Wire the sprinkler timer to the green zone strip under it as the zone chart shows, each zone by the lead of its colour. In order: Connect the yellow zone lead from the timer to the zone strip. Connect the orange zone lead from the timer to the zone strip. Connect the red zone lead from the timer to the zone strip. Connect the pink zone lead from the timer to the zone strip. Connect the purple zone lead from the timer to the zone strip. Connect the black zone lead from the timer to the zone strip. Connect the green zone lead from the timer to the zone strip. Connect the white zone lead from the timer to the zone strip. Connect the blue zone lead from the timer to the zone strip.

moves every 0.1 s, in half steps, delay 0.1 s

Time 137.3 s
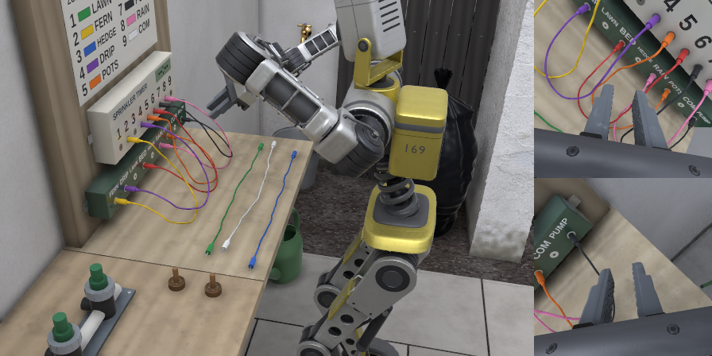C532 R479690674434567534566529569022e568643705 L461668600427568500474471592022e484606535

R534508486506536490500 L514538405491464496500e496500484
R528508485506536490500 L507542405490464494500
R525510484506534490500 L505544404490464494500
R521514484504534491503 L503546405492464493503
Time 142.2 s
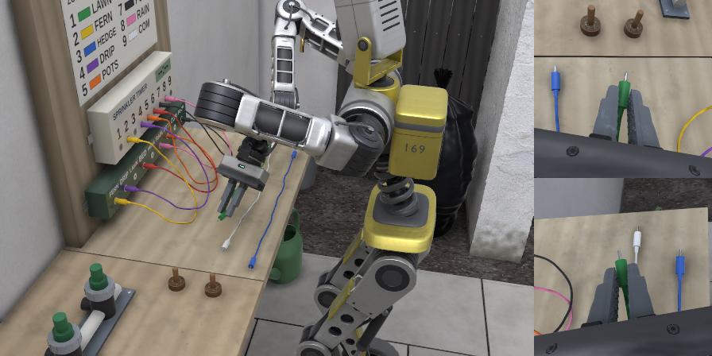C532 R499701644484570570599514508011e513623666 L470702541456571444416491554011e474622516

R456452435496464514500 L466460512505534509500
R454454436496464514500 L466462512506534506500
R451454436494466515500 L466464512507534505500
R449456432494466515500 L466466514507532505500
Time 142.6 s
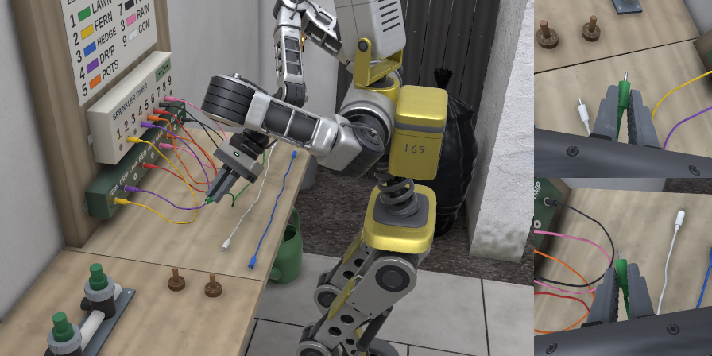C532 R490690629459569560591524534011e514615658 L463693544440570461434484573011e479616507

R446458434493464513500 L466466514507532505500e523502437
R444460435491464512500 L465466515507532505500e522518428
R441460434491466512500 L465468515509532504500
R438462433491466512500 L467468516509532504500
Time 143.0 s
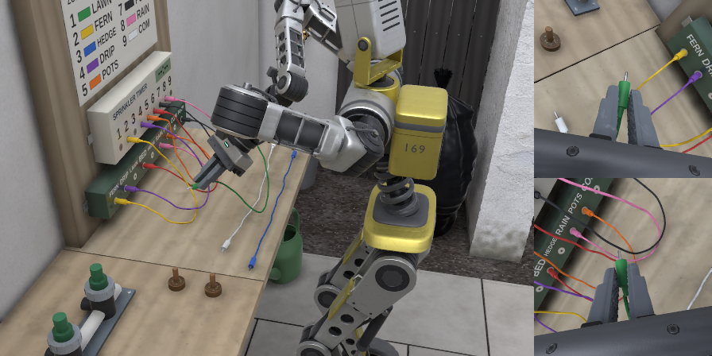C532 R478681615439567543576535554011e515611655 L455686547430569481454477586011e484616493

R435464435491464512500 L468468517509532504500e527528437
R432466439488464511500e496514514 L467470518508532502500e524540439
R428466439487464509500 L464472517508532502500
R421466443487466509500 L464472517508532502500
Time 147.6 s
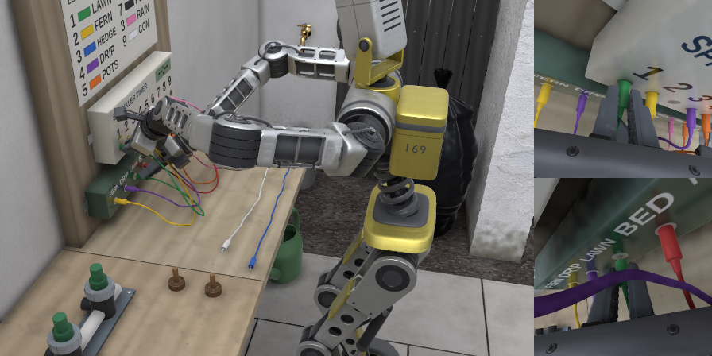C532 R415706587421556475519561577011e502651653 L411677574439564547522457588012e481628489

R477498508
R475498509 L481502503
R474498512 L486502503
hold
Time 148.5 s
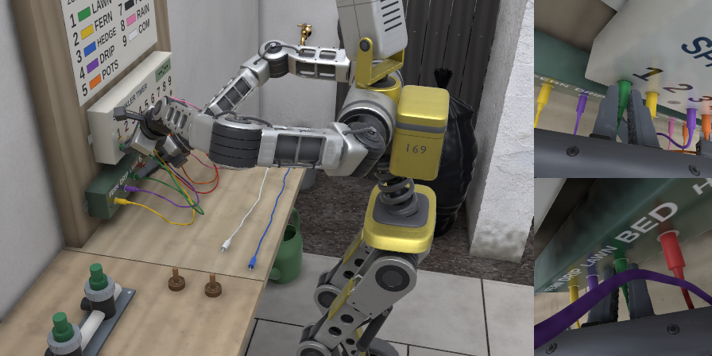C532 R414706588422557474519561577011e501650652 L411677574439564547522457588011e480628489

R502500499
R502500499 L503500501
hold
hold
hold
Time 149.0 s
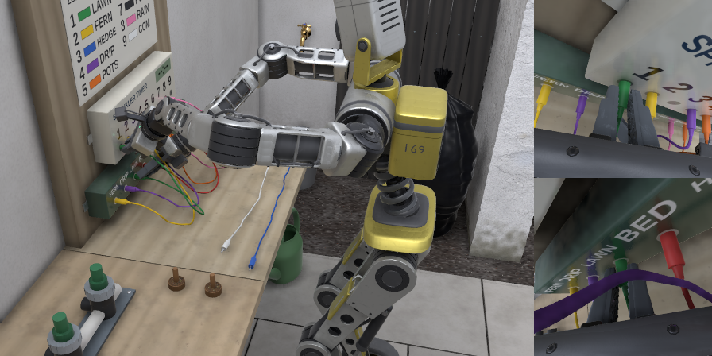C532 R414706588421556475519561577011e501651653 L411677575438564547522457588011e481627488

hold
R505500497
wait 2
R505502497500498500510 L503500501500500500510
hold
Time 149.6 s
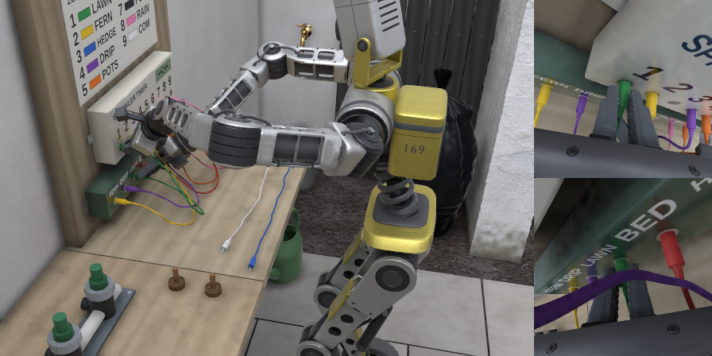C532 R414706588420555475519561577011e502651653 L411677575438563547522457588011e481627488

L502500499
hold
R512490505 L511490492
R536474512502502499500 L529472477498498501500
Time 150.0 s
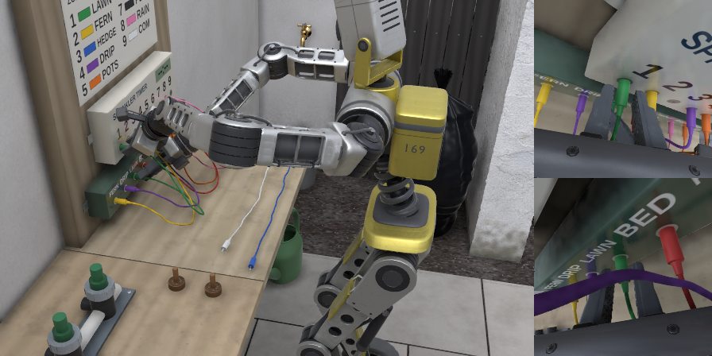C532 R414706587421555475518561577021e502652653 L411677575438563547522457588021e481627488

R561460517504508498500 L549456464498492501500
R581456519505516497500 L562452455496484500500
R592458518510524497500e511452517 L571460450493478499500
R596464518511530496500 L576472447491472500500
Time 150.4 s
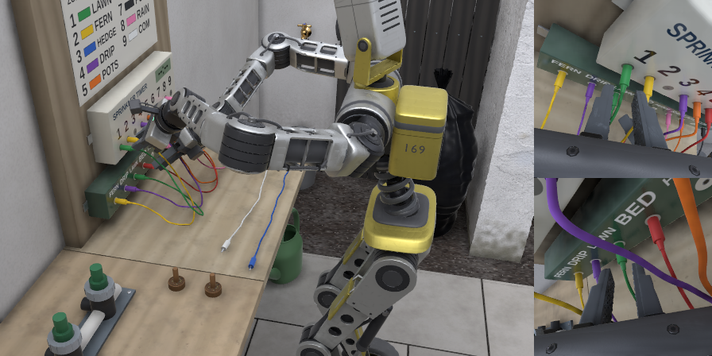C532 R427699590420557481524559577021e505646661 L421669567435564542517459590021e488625480

R599472523512532493500 L576484447491468500500
R598480529514534492500 L573494451491468500500e524482489
R594486538514536492500 L568504458490468499500
R588490548513536491500 L563514461489466497500
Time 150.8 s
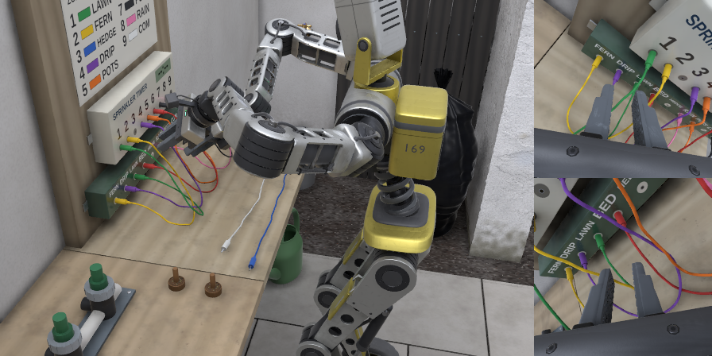C532 R448692595421561505543551574021e506637660 L437665556428566523497465594021e495622474

R581496561512536489500 L557522467489466497500
R575500571512536489500 L549528473489466497500
R572504577512534489500e512472509 L545534478489466497500
R568506583509534488500e521450509 L542538481489468497500
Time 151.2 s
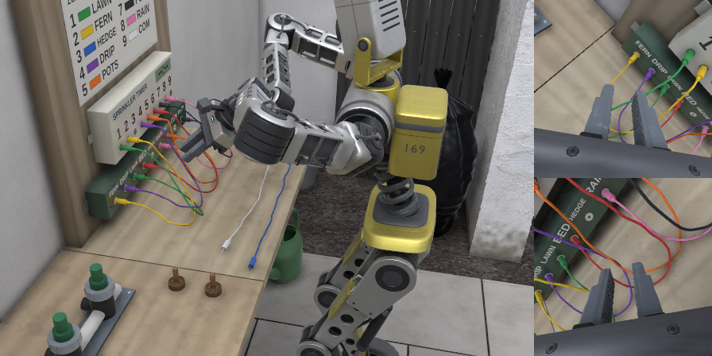C532 R466691608429564530565541564021e507633660 L450669549426568499473472592021e493617479

R564508588508536486500e526446513 L538540482491468496500
R562510592508536486500e529452516 L534542484492468493500
R557512592508536486503e528472526 L532544487492468493503
R554514591507536485500e526494538 L530546488491466496500
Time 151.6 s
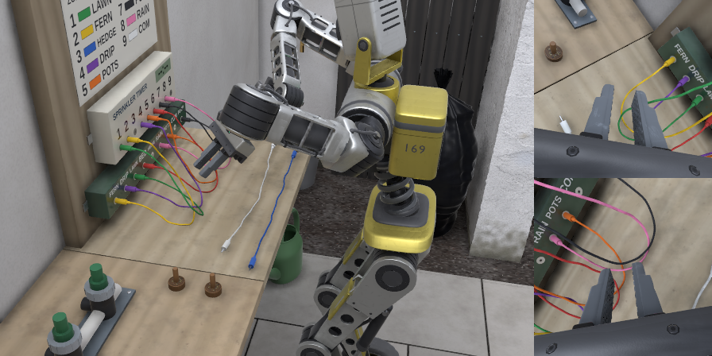C532 R480692626445567550582531548021e512623663 L458678545432569477451479585021e487613491

R552518590506536485500e526506547 L528548489493466495500
R548520588506536485500 L526548490493468492500
R544522581503536485500 L525550491493468492500e472520557
R540526574503534485500 L521554493493468492500e474526553
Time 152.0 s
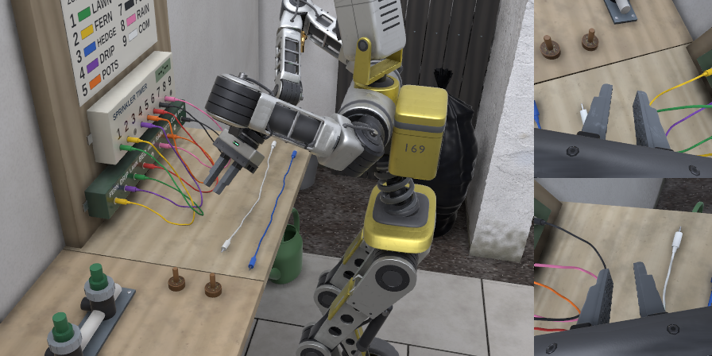C532 R492696646468569565595520525024e518623673 L465688542443570457430487571024e479615505

R536532567503534485500 L519556494493468492500
R531538556501534486500 L518558495495468491500
R525548546500534487500 L515564494497468490500
R518560533500532487500 L511572496497470490500
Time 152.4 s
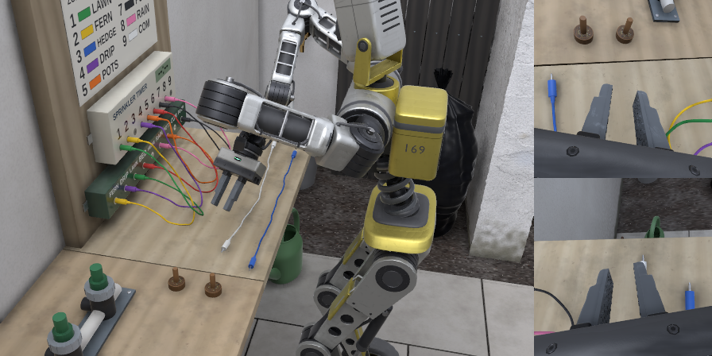C532 R500703661494571571600509500024e523628681 L469701541460570441415494552024e474622516

R510564522499526489500 L508572498497476495500
R503560510499516494500 L504564498498486496500
R502542504 L502544499501494497500
R502518499499502498500 L502518499
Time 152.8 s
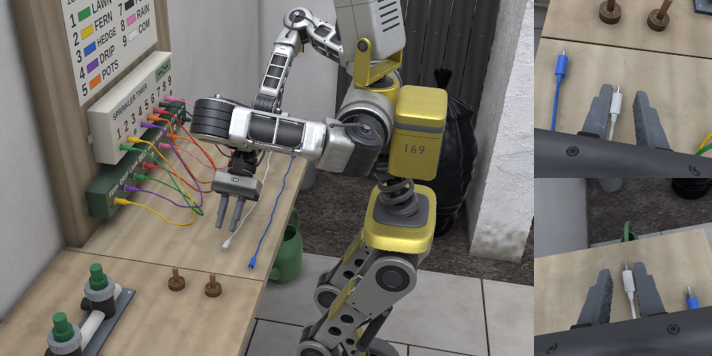C532 R502716666514571569598501480024e521637682 L471716540475570433407500535024e469634521

hold
hold
hold
hold
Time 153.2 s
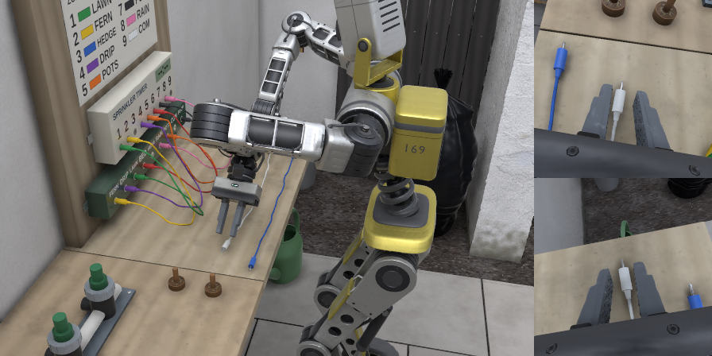C532 R503718666515571569598500479024e520639682 L471718540475571434406500535024e469635521

hold
R497498499
R496498500
hold
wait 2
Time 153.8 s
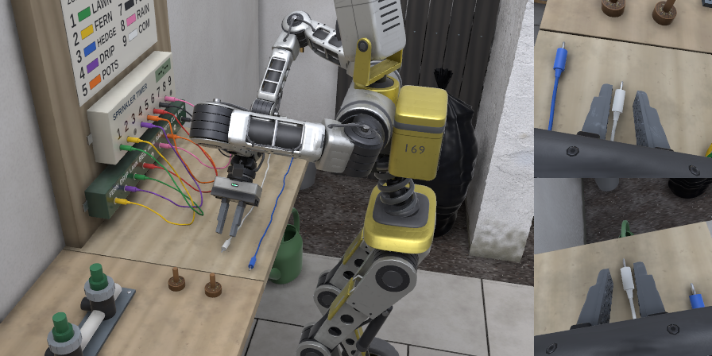C532 R502718666515571569598500480024e520639682 L471718540475571434406500535024e469635521

R501520502501500502497 L500520500500498500497
R504538503 L501538502
R501538502 L499538503
R500526500 L498526501
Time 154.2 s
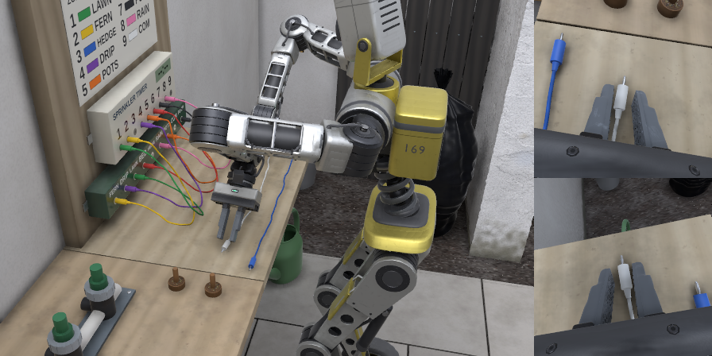C532 R502723666514571569598500479021e519641682 L471723540476571433406500534021e468638523

R502514499
R500504500 L500504500
hold
R500500500500500500479 L500500500500500500479
hold
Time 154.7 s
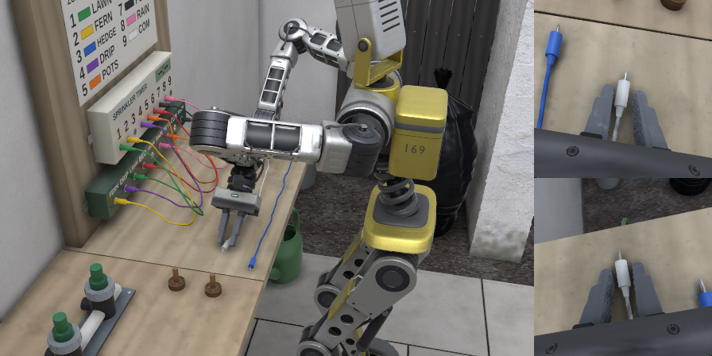C532 R502725666514571569598500479022e518644681 L471726540476571433406500534021e468641524

hold
hold
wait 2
R492470493500490504500e504474498 L501470515501508502500
R483438489500482509500e508452498 L503442530501516506500e508456519
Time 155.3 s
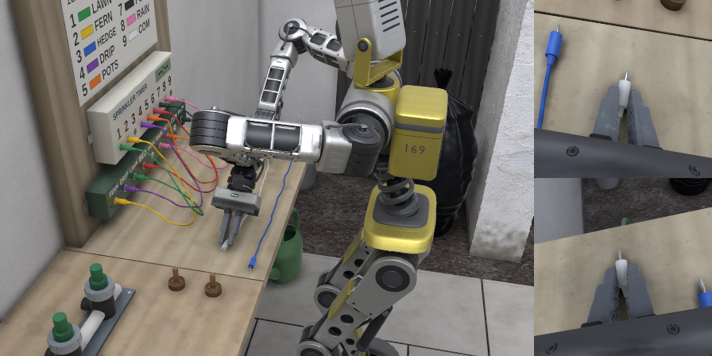C532 R502725666514571569598500480011e518644681 L471725540476571433406500534011e468641524

R476424486502474512500 L504430545502524508500
R472426486501470515500 L502432558504528507500
R470432487500468516500 L499438564504530507500
R469436489500466516500 L497444565505532509500
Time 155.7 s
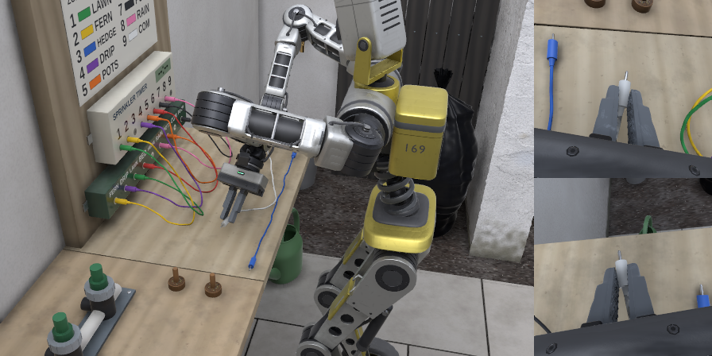C532 R497711663495570571600510498011e521633681 L472712550462571440413495549011e470631529

R469442489498466517500 L498450567505532509500
R469446489497466515500 L496452568507532508500
R469448489497468515500 L497456570506532506500
R469450489495468516500 L497458570507530505500
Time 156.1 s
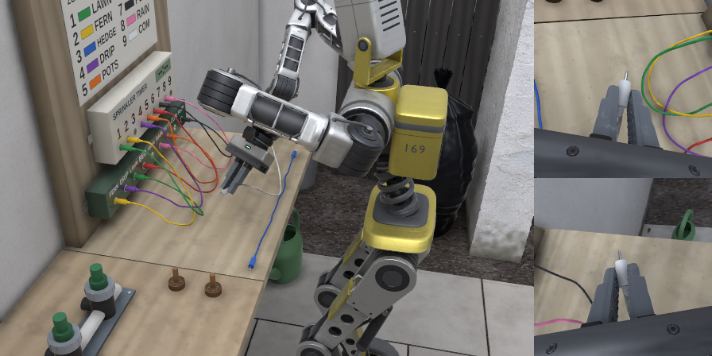C532 R491698661468569565595522523011e529624685 L471700565445570455428487568011e474623535

R467454490493466515500 L495460571507530505500
R467456490493466515500 L493462570507530505500
R467456490493466515500e562494530 L492462573507530505500
R466456491492466514500 L492464573507530505500
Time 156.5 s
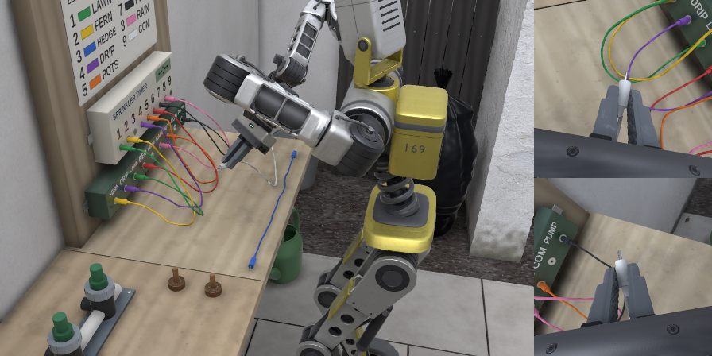C532 R484687659446567551583534544011e540621691 L470691580433569472446481582011e477618540

R466458491489466513500 L490464574509530504500
R463460491489468513500 L488466575509530504500
R460462490489468513500e553538530 L487468573509530504500
R458462491488466511500e548544526 L486468574508530502500
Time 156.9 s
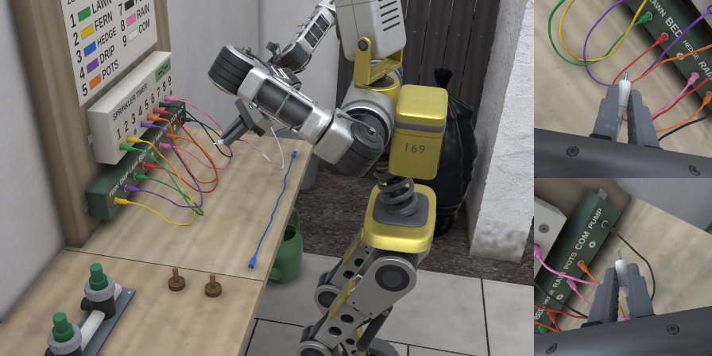C532 R476678657429563530566546560011e554623698 L468683596427568492467475591011e479615542

R456464494485466510500e542534518 L482470576510530501500
R451466493485466510500 L480470577510530501500
R444468494487466509500 L474472573510532501500
R436472496486466508500 L466472571509532500500
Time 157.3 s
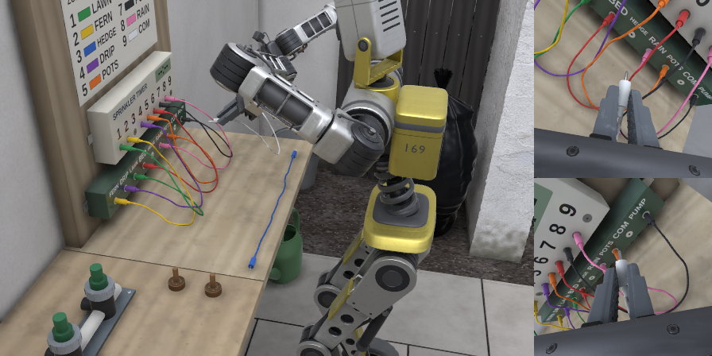C532 R466670655419559504545557569011e563630702 L465676613427567513488468594011e480614543

R422476499485466506500 L456472565511534499500
R410484502485470506500 L446474559511534499500e487514475
R412510505488476507500 L432480546509530500500e484518475
R425542509491482505500 L426486536507524501500e485522481
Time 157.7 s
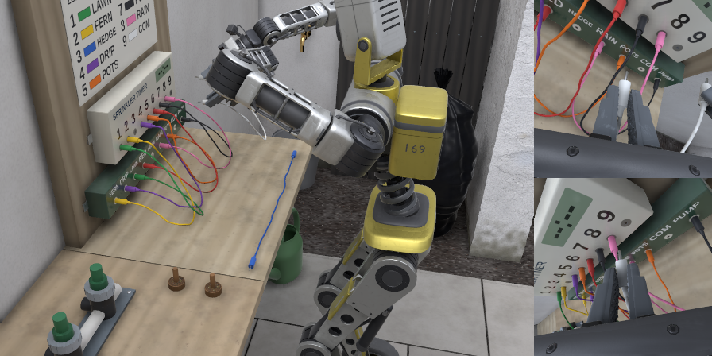C532 R449665655419554477524566571011e558630701 L455670628433565536511461592011e478617540

R455570506496490502500 L440494535504512500500
R487586500 L461498542502504499500
R502594499 L480498559
R504594498 L489502572
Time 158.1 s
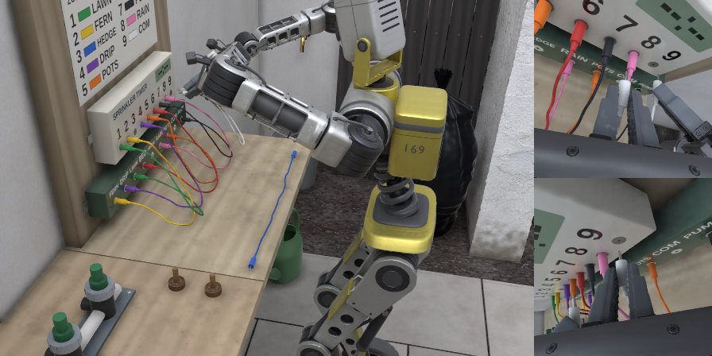C532 R439678656420551469517570570011e548635699 L442668637438564545521458588011e476621541

R502596499 L492516573
R500592500 L492530564
R500578500 L491540542
R502558499 L493540520
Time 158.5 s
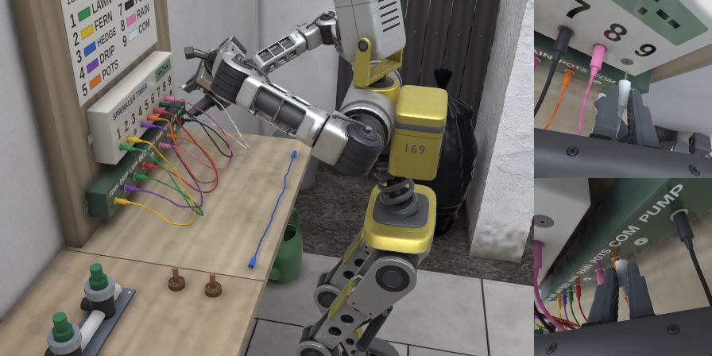C532 R439698656420551469517569570011e545645700 L440672652438564545521458588011e479627556

R503530501 L496524505
L497508499
R500500500
hold
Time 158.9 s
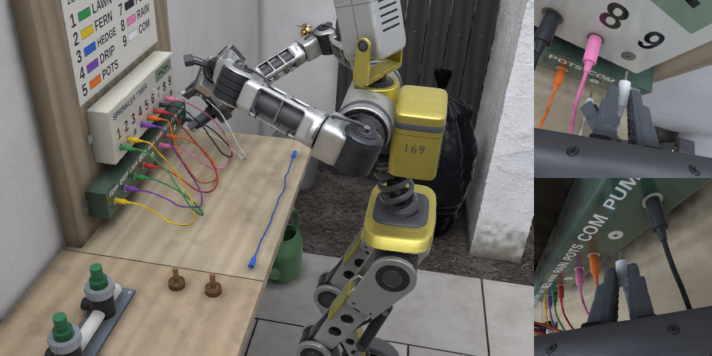C532 R439706656420551469517569570011e545652700 L439677654438564545521458588011e479630558

hold
hold
hold
hold
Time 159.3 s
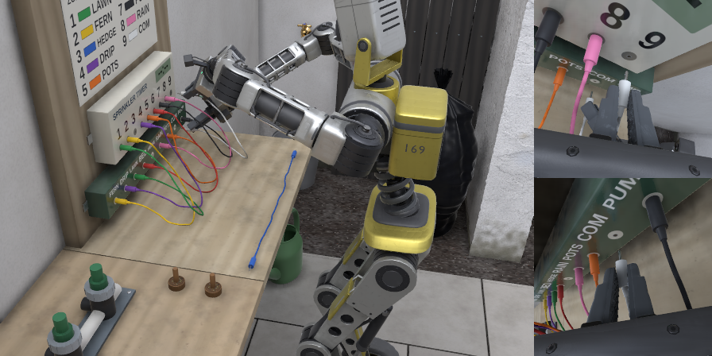C532 R439706656420551469517569570011e544652700 L439677654438564545521458588011e479630558

hold
hold
hold
hold
R490498503 L492500502
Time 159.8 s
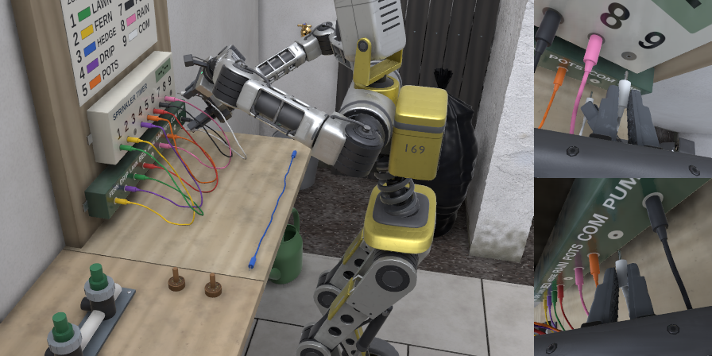C532 R439706656420551469517569570011e544652700 L439677654438564545521458588011e479630558

R482498505499500503500 L486500503
R480498504 L481502503
R482500505 L482500505
R484498504 L486500503
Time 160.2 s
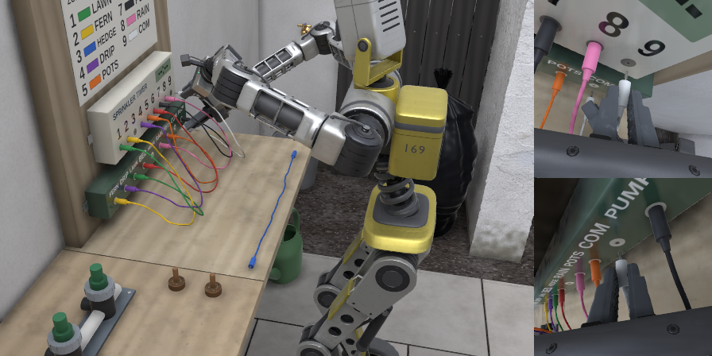C532 R436706657420550468516570570011e542651699 L436677655438564545521458588011e479631559

R486500503 L488500502
R488500502 L486500503
R489500504 L488500502
R489498504 L489500501
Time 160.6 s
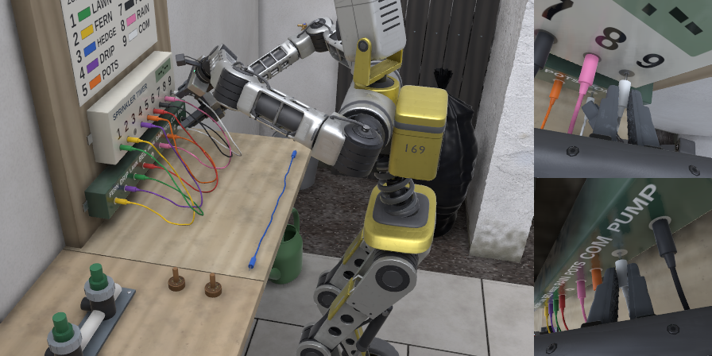C532 R433706657420550468516570570011e539648697 L434677655438564545521458588011e479633560

hold
hold
hold
R490500503 L487500500
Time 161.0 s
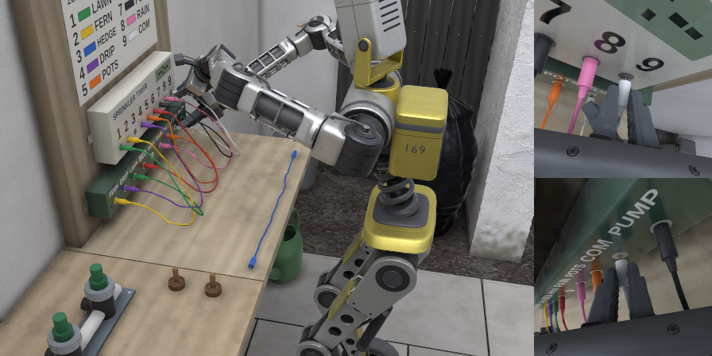C532 R433706658420551468516570570011e537646696 L433677656438564545521458588011e479633560

R489498504 L480500502
R487498505 L474498503
R482498505 L470500503501500502500
R477498508 L471500502
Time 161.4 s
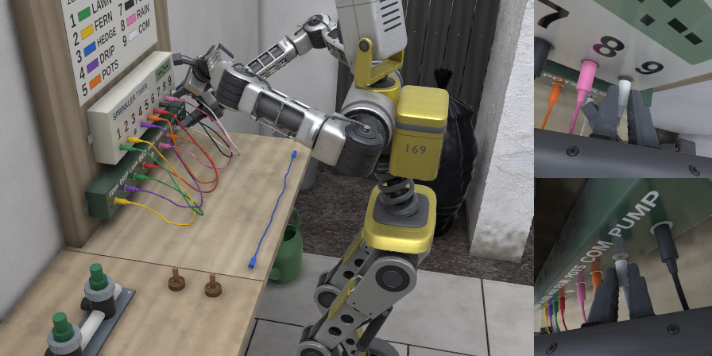C532 R432706658420551468516570570011e536644695 L432677656439565545521458588011e479634561

R474498507
R471498509501502502500 L482500501
R467498511 L488500500
L489500501
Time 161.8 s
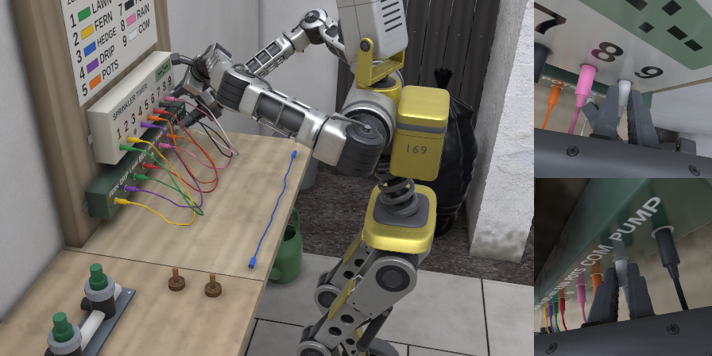C532 R431706658420551468516570570011e533640693 L431677656440565546522458588011e479634561

hold
hold
hold
R488500502 L496500500
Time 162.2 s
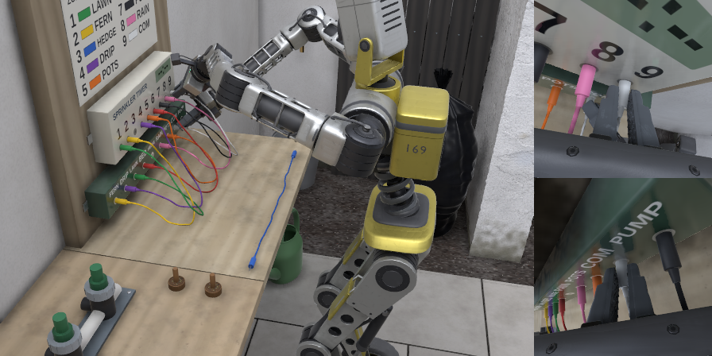C532 R431706658421552467516570570011e532638692 L431677656439565546522458588011e479634561

R499500498 L502500499
R502500499 L504500500
hold
L502498499
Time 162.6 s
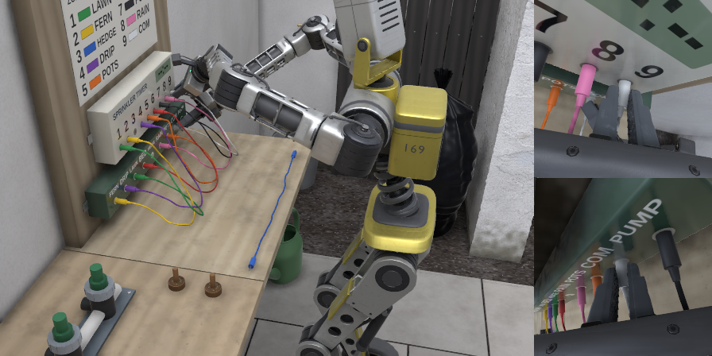C532 R431706658420551469517570570011e536645696 L431677656438564546522458588011e479634560

hold
R499500498500500500510 L502498499500500500510
hold
hold
R501500502
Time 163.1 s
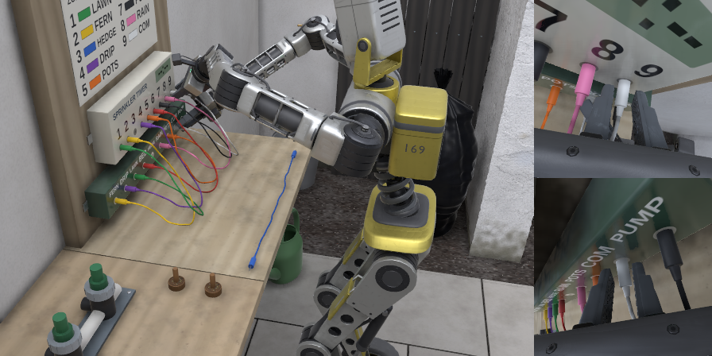C532 R431706658420551469517569570021e536646695 L431677656438564546522458588021e479633561

R505498504 L503498496
R526484511501502502500 L521480484500498500500
R549470519503506501500 L541462471500494500500
R567460527505514497500 L562452459496486500500
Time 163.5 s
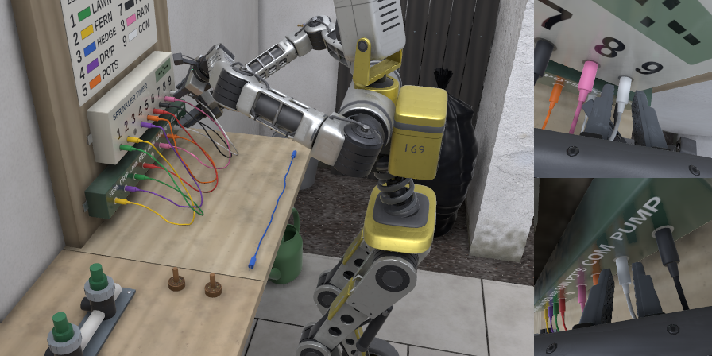C532 R433705659419551469517569570021e539647697 L433675654438564545521458588021e479631559

R574456528509520495500 L574454448493478499500
R576460527513528495500 L579464441491472500500
R573466521515532494500 L582478437491468500500
R569474514516534491500 L580494429490466499500
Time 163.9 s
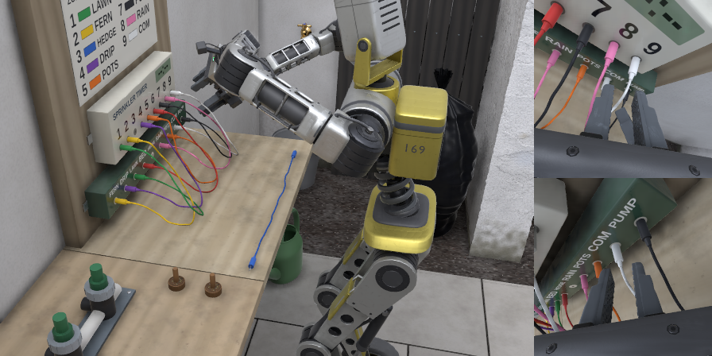C532 R449696664417554485529564571021e557651704 L448666644432565533508462592021e482619554

R566482507516534491500 L571504418490464499500
R563488502513534491500 L561512407490464499500
R558494498512534489500 L553520401489464497500e511474487
R555498493512532489500 L544526394489466497500
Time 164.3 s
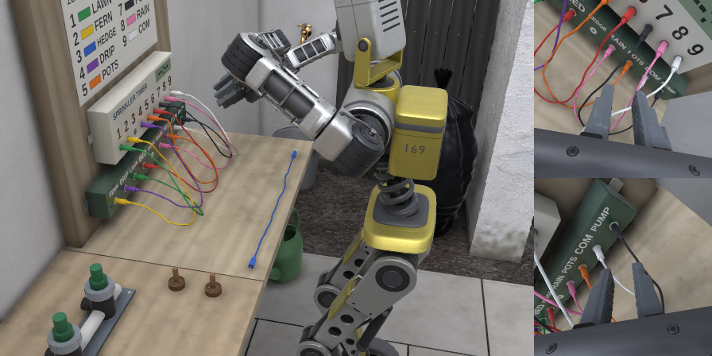C532 R464691667421559512551554567021e563650705 L464666626427567511484468593021e485612553

R551502488510530490500e458486491 L536528391491468496500
R548504488509530488500 L531530390491470496500
R547506486508530486500 L528532389491470496500e502482470
R547508486508528486500 L525534388491470496500e508474468
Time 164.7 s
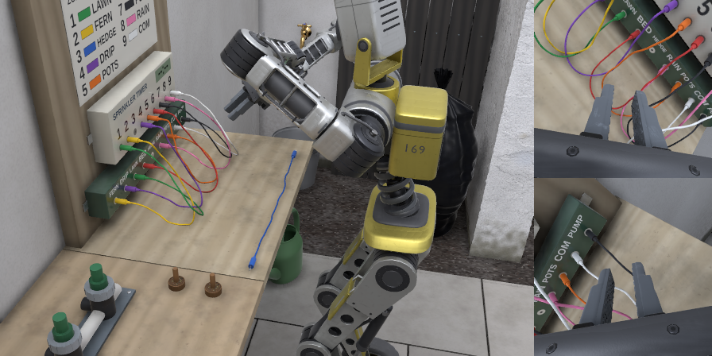C532 R475691665431563535569544557021e556648703 L472671603428569489462474589021e485609547

R546508484508528486503 L524536389493470495503e500486466
R544510485507528487500 L520538391493470495500
R541512484507528487500 L517538390493470495500
R543514483506530485500e437492468 L518540392493470492500
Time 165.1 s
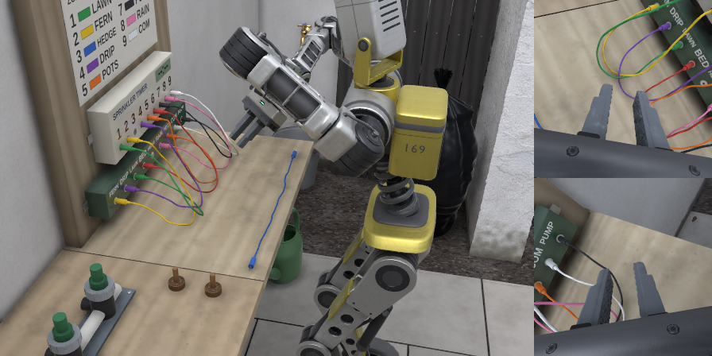C532 R486692662446566552584534543024e543647699 L477679579434569471443480580024e485605539

R545514482504530486500e441480464 L518542392493470492500
R545514482504528486500e444460460 L517542393494470494500e482514455
R546518484503530485500e446452455 L516544396494470494500e481516453
R548524483503532485500e450466454 L515548398493468492500
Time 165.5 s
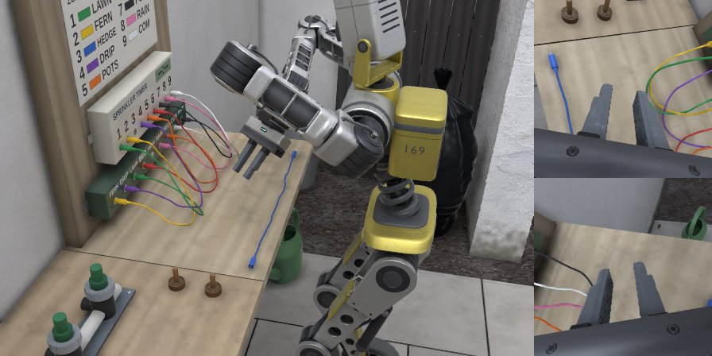C532 R495695658466569564594524525024e530642691 L481688555446570454426486566024e481609529

R549530482502534483500e456486458 L513552404493466492500
R549534482499534482500e463492461 L510554415495466491500
R549542482499534482500e465492462 L511560428495466491500
R549554485498534483500e469496464 L512568443495468491500
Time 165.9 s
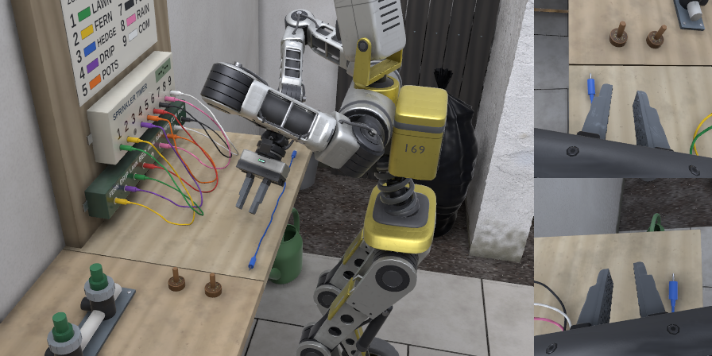C532 R506702654491570571599512501024e520638682 L484699534463571440412493546024e477616517

R547564486497530486500e472510470 L512572459496472493500
R537562489497520490500e478522480 L513566477500480496500
R526552493499512494500 L513554491501488497500e483552498
R511530496 L508530498e490538499
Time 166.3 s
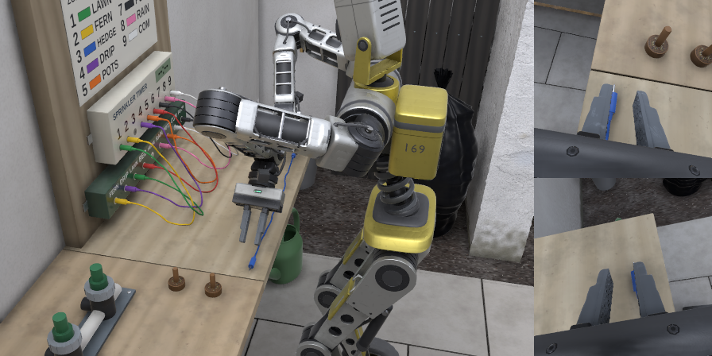C532 R516714651514571569598501479024e514639675 L486714524481571432404499527024e472627514

R504510498
hold
hold
R499520503497502499497 L502520499499498498497
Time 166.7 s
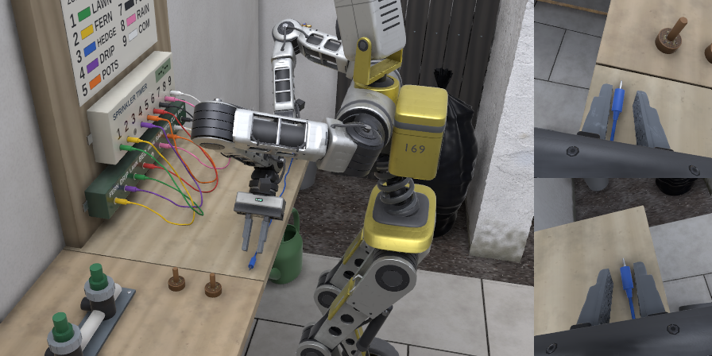C532 R517718650516571569597500477024e513642674 L487718524482571432403500525024e471632514

R499536503 L502538499e490542503
R499536503 L501536502500498500500e491546496
R500524500 L500524500e496534497
L500512500e499520498
